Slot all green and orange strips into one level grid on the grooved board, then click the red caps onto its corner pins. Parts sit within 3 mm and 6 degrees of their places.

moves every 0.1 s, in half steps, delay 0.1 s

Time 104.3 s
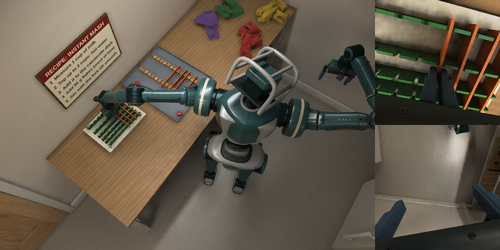C566 R669809440501600500404501527110e686768368 L381887435501600501562499579010e434785409

hold
L500496500
L501472502
L505450504500496500503
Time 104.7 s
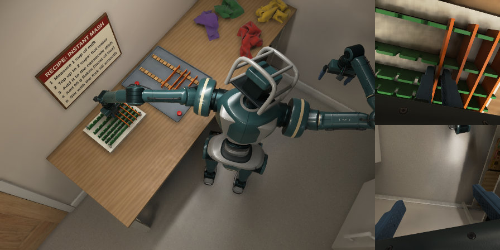C566 R669809440501600500404501527110e686768368 L382887436501600501562499579014e434785409

L526448519500484500500
L549460540500470500500
L561478554500464500500
L563492555500464500500
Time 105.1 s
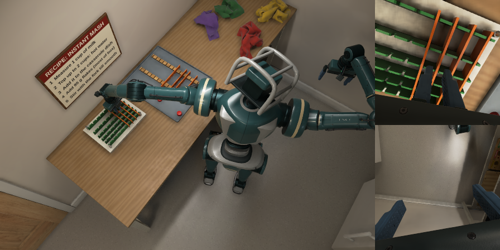C566 R669809440501600500404501527110e686768368 L389877441500600501549499587017e437775409

L564500554500462500500
L563502553500462500500
L564502554501462497500
L563500555501462497500e512480535
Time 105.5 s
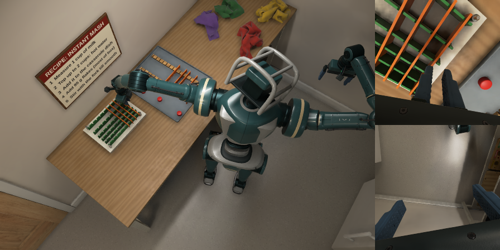C566 R669809440501600500404501527110e686768368 L402876453500600501524499597017e440767417

L563500555500462500500e513482539
L563500555500462500500
L564500554500462500500
L563500555500462500500
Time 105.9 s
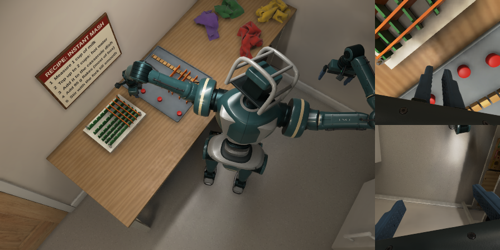C566 R669809440501600500404501527110e686768368 L416876465500600501495499600017e443763426

L561500554500462500500
L561500554500462500500
L564500554502462499500
L564500554502462499500
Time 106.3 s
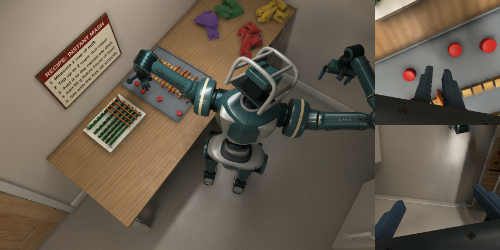C566 R669809440501600500404501527110e686768368 L430876477500600501468500595017e448759438

L563500555500462500500
L563500555500462500500
L563500555500464500500
L563502555500464500500
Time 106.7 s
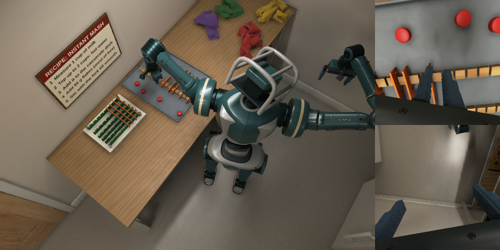C566 R669809441501600500404501527110e686768368 L444876489500600501443500582017e455757450

L561506554502462499500
L558512551502464499500
L545524538500474500500
L529532524500484500500
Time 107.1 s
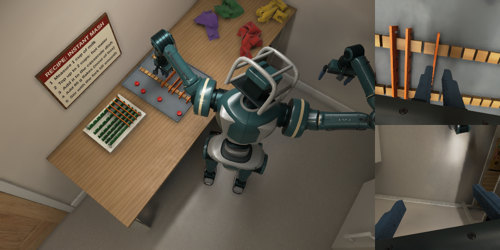C566 R669809440501600500404501527110e686768368 L458879501500600500422500563017e467759466

L515522512502492499500
L503508505502496499500
hold
hold
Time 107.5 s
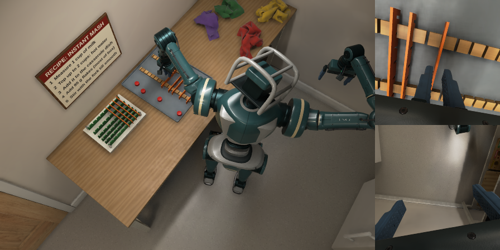C566 R669809440501600500404501527110e686768368 L459882502500600501419500559017e468761468

L503520501500502500500
L507538503502502499500
L504544502
L501536502
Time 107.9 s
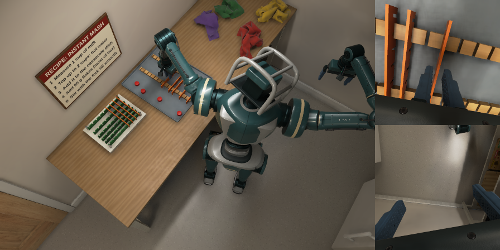C566 R669809440501600500404501527110e686768368 L460887503501600501420500560017e467764470

L500520500
hold
L500500500
L500500500500500500483
hold
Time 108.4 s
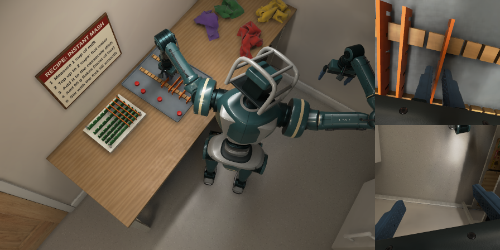C566 R669809440501600500404501527110e686768368 L460891503501600502420500560017e467768473

hold
hold
L500494500
L500470500
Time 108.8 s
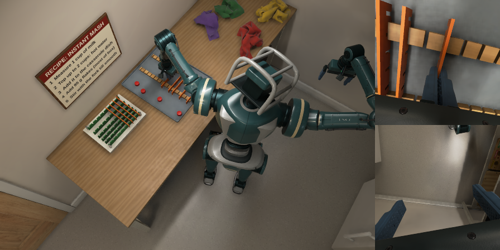C566 R669809440501600500404501527110e686768368 L460891503501600502420500560003e467768473

L499442498500502500500
L486420490500508500500e493442448
L470416474500516500500e482442429
L451440455500526500500e468460426
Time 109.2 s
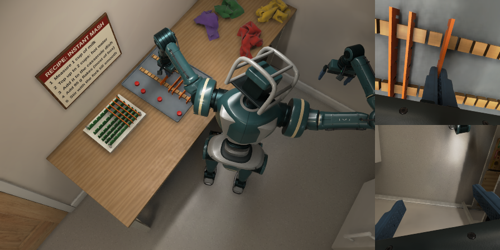C566 R669809441501600500404501527110e686768368 L459880502501600502422499562003e467759466

L436470443498536501500e457484430
L431492437498540501500
L428500437498538501500
L428500437500538500500
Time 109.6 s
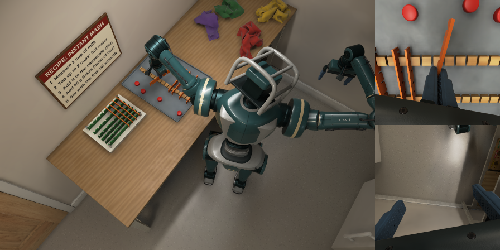C566 R669809440501600500404501527110e686768368 L447872491501600502439499579003e458754450

L429500438500540500500
L431500437498540501500
L431500437498538501500
L429500438501538502500
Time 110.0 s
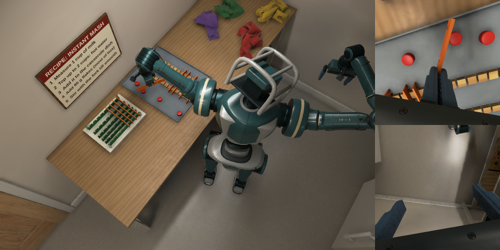C566 R669809440501600500404501527110e686768368 L431872477501600501464499593003e449756436

L428500437500540500500
L428498437498540501500
L431498437498538501500
L431500437500538500500
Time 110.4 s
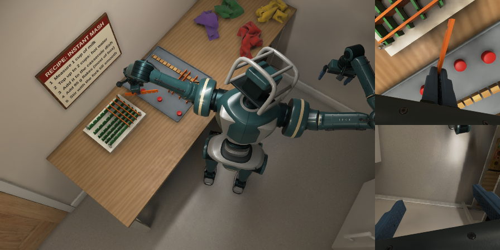C566 R669809440501600500404501527110e686768368 L415872464501600501492499600003e444760423

L429500438500540500500
L429500438501540502500
L429498438501540502500
L429498438498540501500e485536457
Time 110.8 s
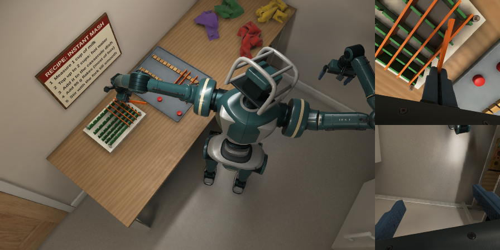C566 R669809440501600500404501527110e686768368 L400872450501600502521498598003e441766413

L429500438498540501500
L430504440500538500500
L434508442500536500500
L449518456498528501500
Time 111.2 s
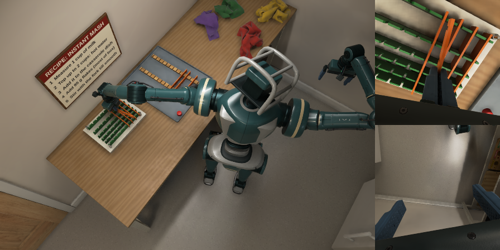C566 R669809440501600500404501527110e686768368 L385872437501600501548498587003e437774405

L468528471499520503500
L484520486
L495508496
L500500500500500500500
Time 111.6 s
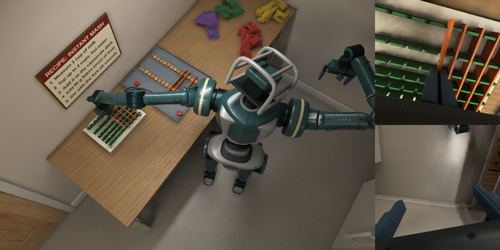C566 R669809440501600500404501527110e686768368 L377877430500600501561499579003e435782403

hold
hold
L500510500
L500520500
L498520501
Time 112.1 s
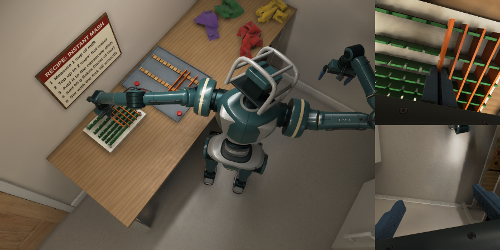C566 R669809440501600500404501527110e686768368 L377877429500600501561499579003e435783404

L498516501
L500518500
L500520500
L500518500
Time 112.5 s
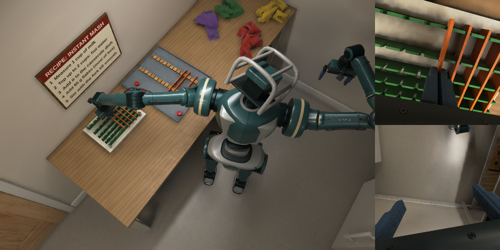C566 R669809440501600500404501527110e686768368 L377882430500600501561499579003e434785405

L500516500
L500518500
L500520500
L500514500
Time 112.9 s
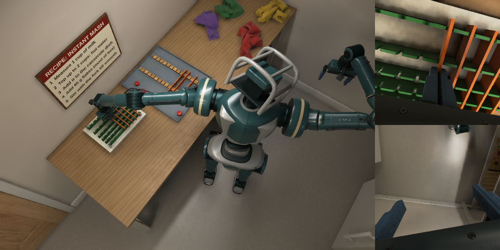C566 R669809440501600500404501527110e686768368 L377886430500600501561499579003e433788406

hold
L500502500500502500500
hold
hold
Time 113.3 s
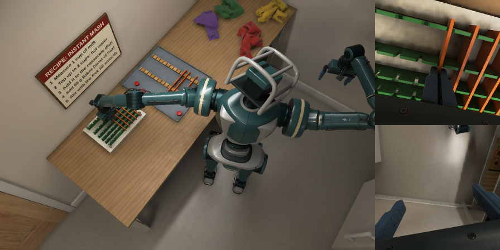C566 R669809440501600500404501527110e686768368 L377887430500600501562499579003e433789406

L501502502500500500511
hold
L500500500
hold
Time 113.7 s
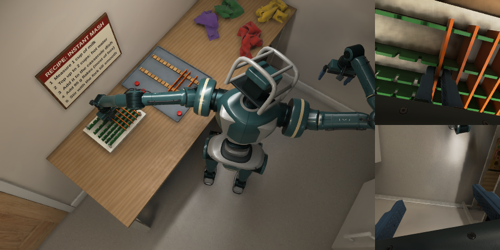C566 R669809440501600500404501527110e686768368 L377888430501600501562499579014e433789406

L500494500
L500472500
L507450503500496500503
L532448520500484500500
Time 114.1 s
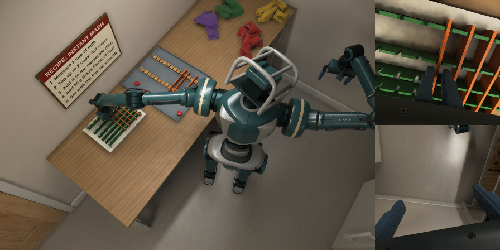C566 R669809441501600500404501527110e686768368 L377883430500600501562499579014e433787406

L558460540500472500500e520440497
L573478549500466500500
L578492553500464500500
L578500553501462497500
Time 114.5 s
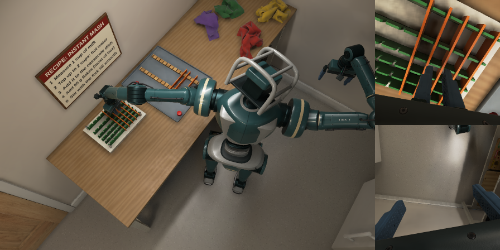C566 R669809440501600500404501527110e686768368 L389876438500600501544499590017e437775405

L578502553501462497500
L578502553500462500500
L578500553500462500500
L578500553500462500500
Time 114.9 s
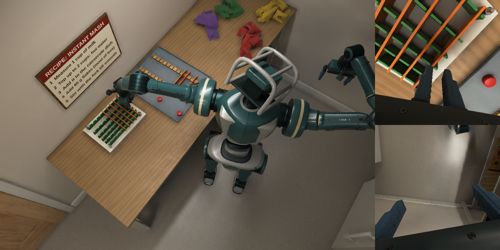C566 R669809440501600500404501527110e686768368 L406876450500600501517499598017e441766413

L578502553502462499500
L578502553502462499500
L577500551500462500500e521478553
L577500551500462500500
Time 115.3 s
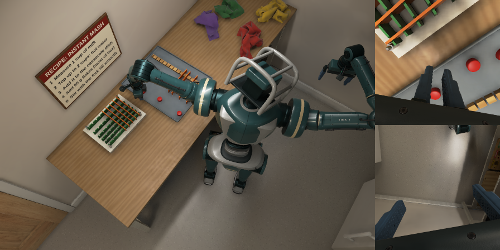C566 R669809440501600500404501527110e686768368 L423876461500600501489499599017e445759425

L576500554502462499500
L576500554501460497500
L576500554500460500500
L578500553500462500500
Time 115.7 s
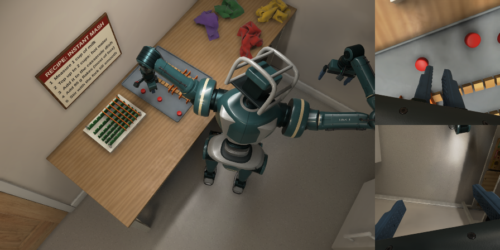C566 R669809440501600500404501527110e686768368 L440876473501600501461499592017e451755438

L578500553502462499500
L578500553502462499500
L578500553500462500500
L576506554499464498500
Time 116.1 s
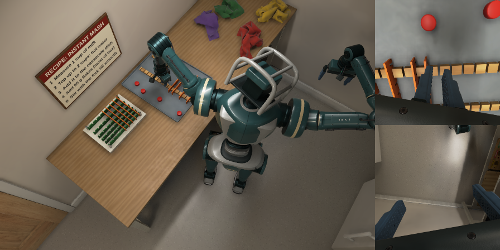C566 R669809440501600500404501527110e686768368 L457876484500600501437499578017e463752454

L571514550501466497500
L554526537502474499500
L534532524502484499500
L515522512502492499500
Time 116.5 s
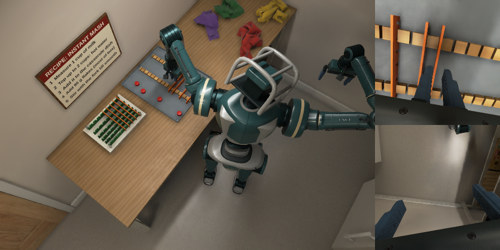C566 R669809440501600500404501527110e686768368 L470880493500600501422500562017e475754467

hold
L500500500
hold
L500504500
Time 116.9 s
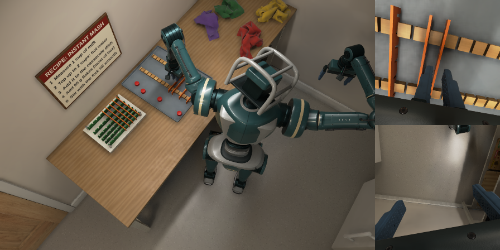C566 R669809440501600500404501527110e686768368 L471882494501600502420499560017e476756470

L500520500
L500536500
L498540501498498501500
L500536500
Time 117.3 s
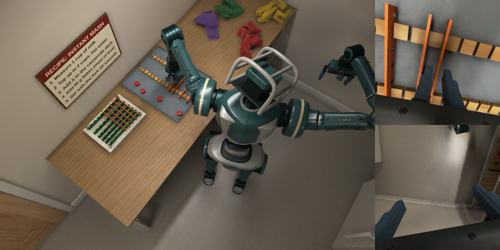C566 R669809440501600500404501527110e686768368 L472888494501600502420500560017e475760473

L500520500500500500500
L500506500
hold
L500500500500500500483
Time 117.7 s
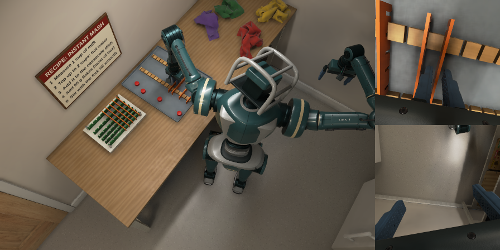C566 R669809440501600500404501527110e686768368 L471891494501600501420500560017e475764476

hold
hold
hold
L500496500
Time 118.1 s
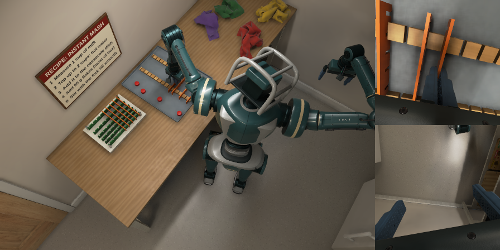C566 R669809440501600500404501527110e686768368 L471891494501600501420500560003e475764476

L500474500
L499446498
L490424492500506500500
L477416481500512500500e476438423
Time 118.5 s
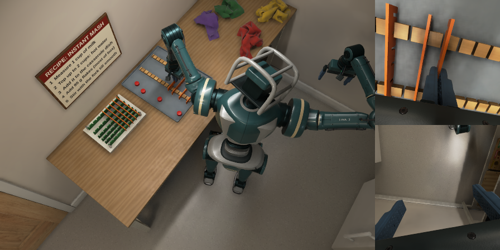C566 R669809441501600500404501527110e686768368 L471883494501600501420500560003e476759472

L451436467500522500500e443458408
L430466452500530500500e428484410
L422488442497536499500
L422498442498536501500
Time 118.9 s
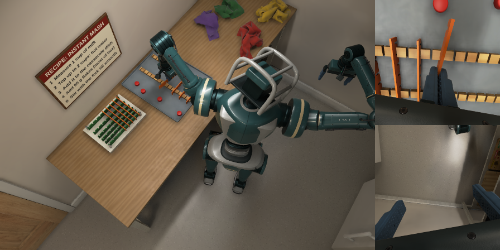C566 R669809440501600500404501527110e686768368 L460872486501600502432499574003e466750454

L422500442498536501500
L420500444500538500500
L420500444500538500500
L420502444498536501500
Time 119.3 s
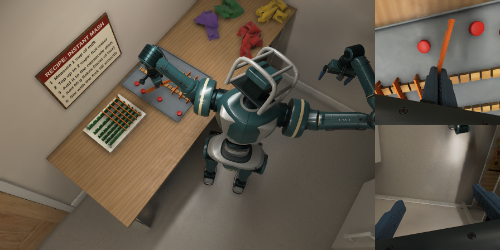C566 R669809440501600500404501527110e686768368 L442872474502600502455499590003e454752438

L420500444499536503500
L422500442500536500500
L422500442500536500500
L420500444500538500500
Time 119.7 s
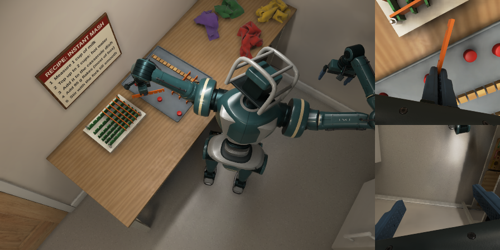C566 R669809440501600500404501527110e686768368 L425872462501600501481499598003e447756424

L420498444499538503500
L421498445499536503500
L421498445500536500500
L423500444500538500500
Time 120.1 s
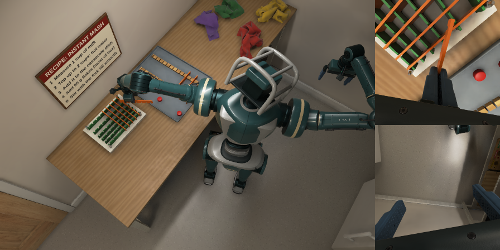C566 R669809440501600500404501527110e686768368 L408872449501600501508499600003e443762412

L420500444500538500500
L420500444500536500500
L421498445500536500500
L421500445499536503500
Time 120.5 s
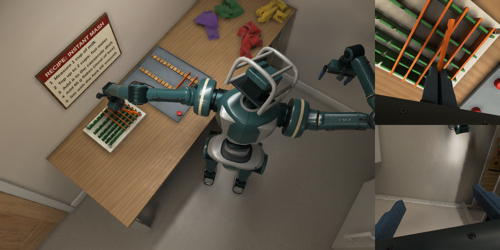C566 R669809440501600500404501527110e686768368 L391872437502600501535498594003e440770403

L423504444499536503500
L428508448500534500500
L446520463500526500500
L465528477499518503500
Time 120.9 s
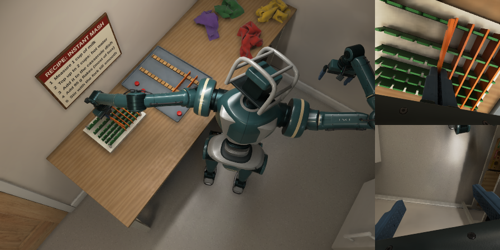C566 R669809440501600500404501527110e686768368 L375873426502600501557498582003e436781400

L482520490
hold
L500500500500500500500
hold
hold
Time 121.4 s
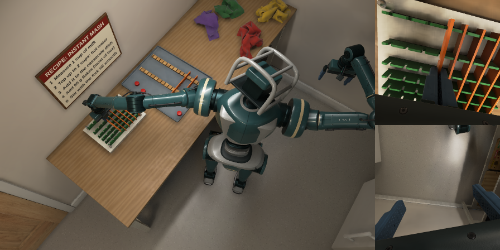C566 R669809440501600500404501527110e686768368 L372877424500600501562499579003e434787401

L502510499
L502520499
L500522500
L500516500
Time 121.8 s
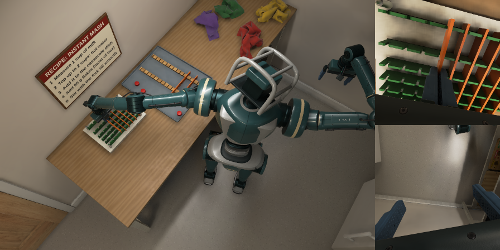C566 R669809440501600500404501527110e686768368 L372880424501600501562499579003e434788401

L500516500
L501520502
L500520500
L500518500
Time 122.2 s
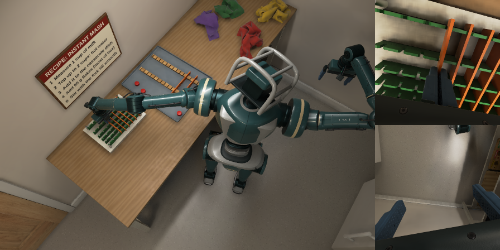C566 R669809440501600500404501527110e686768368 L372884424501600501562499579003e434791402

L500518500
L501518502
L500512500
hold
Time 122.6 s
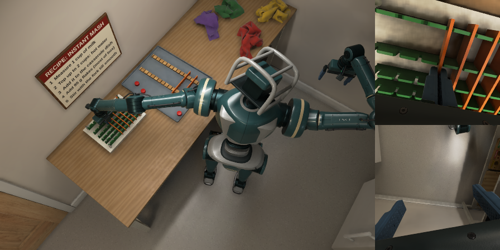C566 R669809440501600500404501527110e686768368 L372887424500600501562499579003e433793403

hold
L500502500500500500511
hold
hold
hold
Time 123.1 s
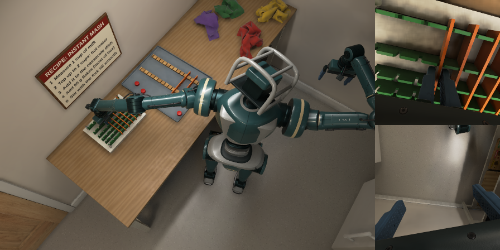C566 R669809440501600500404501527110e686768368 L372888424500600501562499579014e433794403

L500484500
L503460501e507476484
L519446512499508498503
L551452532499520498500
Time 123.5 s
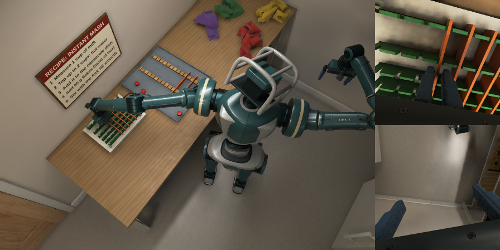C566 R669809441501600500404501527110e686768368 L372884424500600501562499579014e434791402

L575468550500530500500
L588486558500534500500
L592498561502536499500
L592502561502538499500
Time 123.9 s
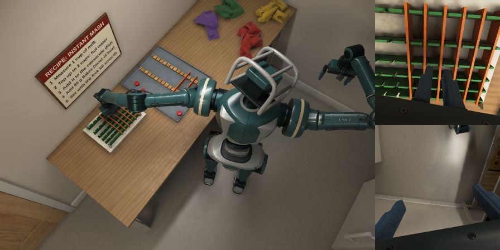C566 R669809440501600500404501527110e686768368 L386876433500600500576500565017e437778399

L590500562502538499500
L590500562502536499500e506480513
L592502561500536500500e504484514
L592502561500536500500
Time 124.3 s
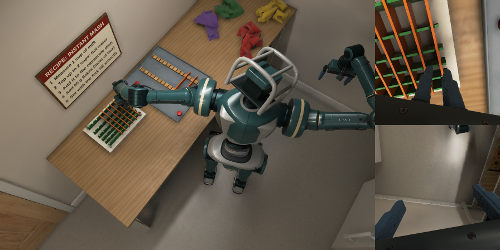C566 R669809440501600500404501527110e686768368 L406876447500600501591499542017e440771401

L590500562501536497500
L590500562501536497500
L592502561500538500500
L592502561500538500500
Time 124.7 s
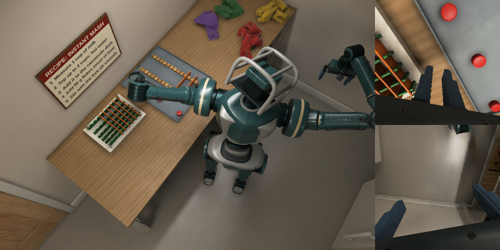C566 R669809440501600500404501527110e686768368 L426876460501600501599499515017e440769407

L592502561502536499500
L590500562502536499500e486530542
L590500562500536500500
L590500562500536500500
